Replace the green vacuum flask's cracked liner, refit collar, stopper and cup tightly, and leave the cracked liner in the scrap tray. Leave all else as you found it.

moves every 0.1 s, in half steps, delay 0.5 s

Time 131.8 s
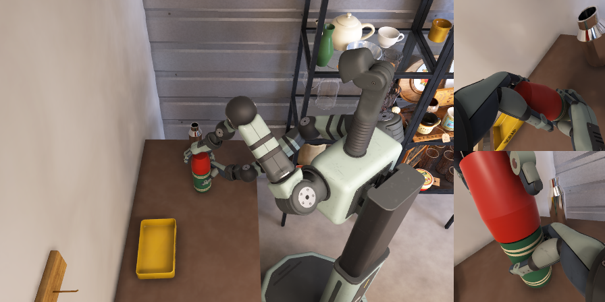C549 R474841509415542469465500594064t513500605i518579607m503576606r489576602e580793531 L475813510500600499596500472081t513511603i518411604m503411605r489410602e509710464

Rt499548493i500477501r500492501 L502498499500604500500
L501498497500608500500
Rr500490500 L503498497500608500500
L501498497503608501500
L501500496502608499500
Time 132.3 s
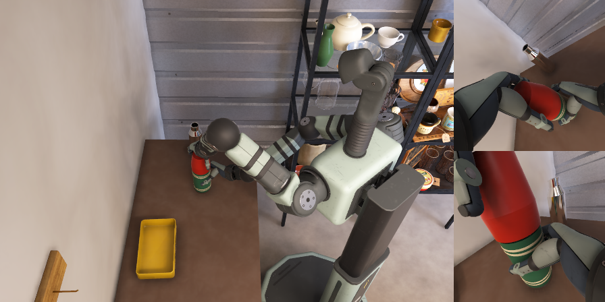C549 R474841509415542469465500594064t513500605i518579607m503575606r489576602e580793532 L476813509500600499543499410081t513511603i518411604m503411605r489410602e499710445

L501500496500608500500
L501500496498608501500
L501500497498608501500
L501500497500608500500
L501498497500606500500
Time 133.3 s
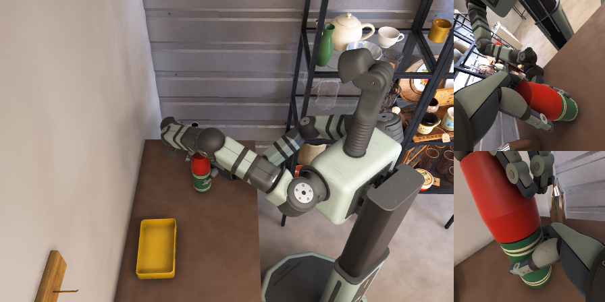C549 R474841509415542469465500594064t513500605i518579607m503575606r489576603e580793532 L475813508500600501401500515081t513511603i518411604m503411605r489410602e491738463

L502498499501544502500
L504500499501518502500
hold
hold
Lt500499500
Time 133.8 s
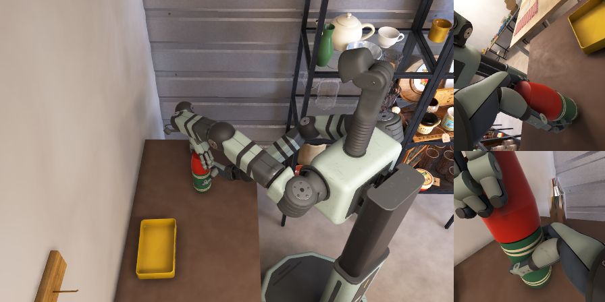C549 R474841509415542469465500594064t513500605i518579607m503575606r490576603e580793531 L474813509501600500452500588081t513511603i518411604m503411605r489410602e499745477

Lt500496501i500504501m500503500r500504500
Lt500495501i500505501m500505500r500505500
Lt500493501i500505501
Lt500492501i500506500m500505500r500504500
Li500505500m500505500r500504500
Lt500495500i500504500m500505500r500504500
Lt500496500i500505500m500505500r500504500
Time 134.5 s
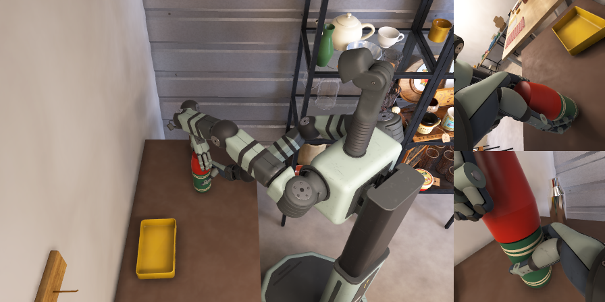C549 R474841509415542469465500594064t513500605i518579607m503575606r490576603e580793531 L474813509500600500459500591081t513508604i518414605m503413605r489413602e500745478

Lt500499500i500505500m500505500r500504500
Lt499501500i499500500m500505500r500504500
Lt500493501i500502501m500501500r500506500
Lt500483500i500507501m500502500
Lt501474499i500513501m500505500
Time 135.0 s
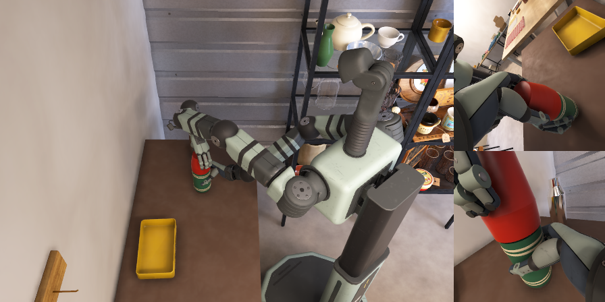C549 R474841509415542469465500594064t513500605i518579607m504575606r490576603e580793531 L474813509500600500459500591066t513500605i518422605m503421605r489420602e500745478

L503498497498482501500t501475498i499514500m500507500
L505498496498452501500t501477498
L505498496500426500500r500503500
L507498496502406499500
L507496496500394500500
L508496497500392500500
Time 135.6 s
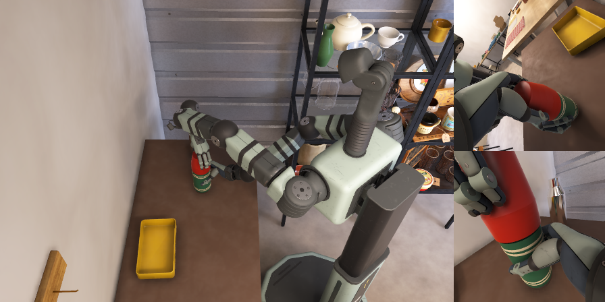C549 R474841509415542469465500594064t513500605i518579607m504575606r490576603e580793531 L474813509500600500457500590063t513497605i518422606m503421605r489426602e500745478

L508496499500394500500
L509496501500394500500
L507496502500394500500
L507496502502394499500e495448430
L506496504503394501500
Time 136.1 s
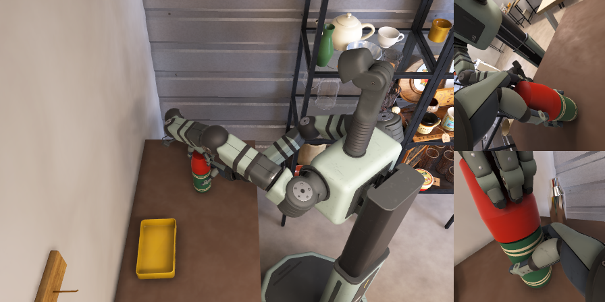C549 R474841509415542469465500594064t513500605i518579607m504575606r490576603e580793532 L474813508500600500402500520063t513497605i518423606m503422606r489426602e491738464

L506496504501394502500
L504496505500392500500
L504496505500394500500e513468464
L502496506501394502500
L501496504501392502500
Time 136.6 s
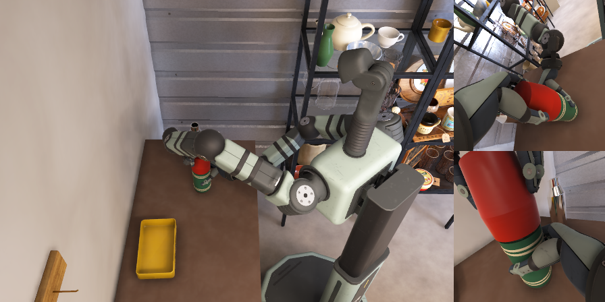C549 R474841509415542469465500594064t513500605i518579607m504575606r490576603e581793532 L475813508500600500432500427063t514497605i518423606m503422606r489427602e490723446

L499496504501394502500
L499496504500400500500e534480562
L499496504500402500500t499477498m501507499r501503500
L499496503501402502500
Rt500548493i500478501m500480497r500489500 L498496501501400502500
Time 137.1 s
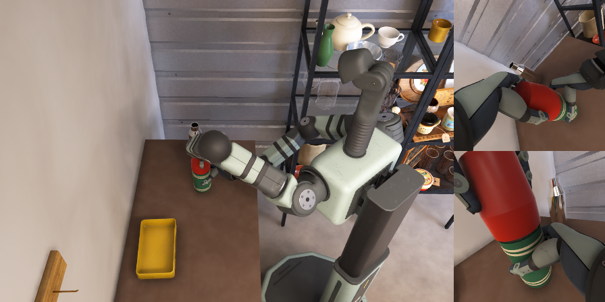C549 R474841509415542469465500594064t513500605i518579607m504575606r490576603e581793532 L476813509500600499528499404063t513497605i518423606m503422606r489427602e495712439

L496496499500396500500
L495496498500392500500
L497496497501390502500
L497496497501394502500
L499496496501410502500t501476499
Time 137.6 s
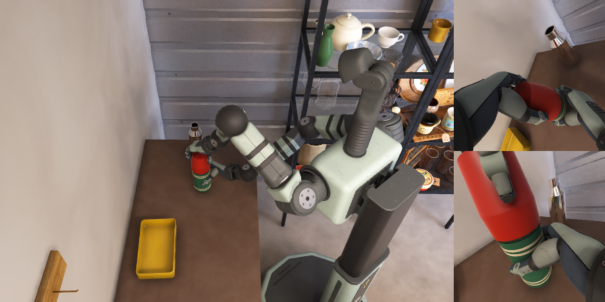C549 R474841509415542469465500594064t513500605i518579607m504575606r490576603e580793531 L475813510500600500594500466063t512497605i518423606m503422605r490427602e508709461

L500498494498436501500
L501494496498468501500
L501492496500490500500
L501492496
L501492497t502476498r500503500
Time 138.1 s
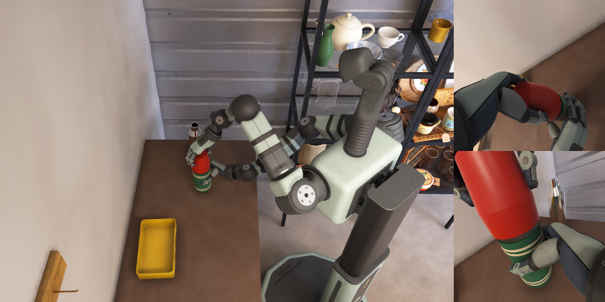C549 R474841509415542469465500594064t513500605i518579607m504575606r490576603e580793531 L474812510500600500581500559063t512498605i518423606m503422605r490427602e516721480

hold
hold
hold
L501498497
L501492497t501478499i499512500m500506500
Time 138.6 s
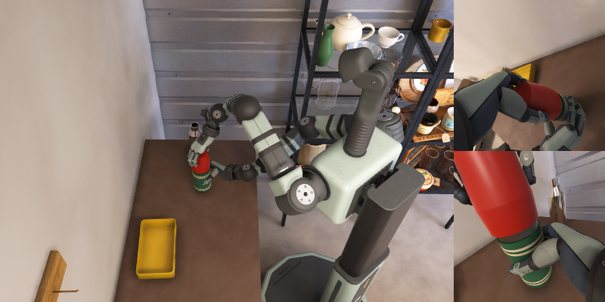C549 R474841509415542469465499594064t513500605i518579607m504575606r490576603e580793531 L474811510500600500571500570063t513498605i518423606m504422605r490427602e517723482

L501474497500502500500t501479499i499511500r500502500
L503454497500506500500t501480499m500505500e521472493
L504438499500514500500t501481499i499510500
L508434504500524500500
L520446521500532500500t500482499
L532466540500536500500
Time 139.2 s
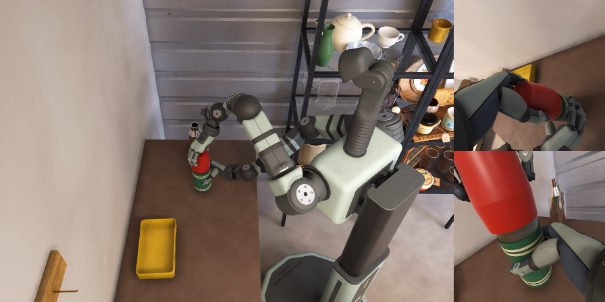C549 R474841509415542469465500594064t513500605i518579607m504575606r490576603e580793531 L474808510500600500572500570063t513498605i518423606m503422605r489427602e517721481

L543494557498536501500
L547522564500536500500
L547540562500536500500
L544552555500536500500
L539562548502536499500t499483500
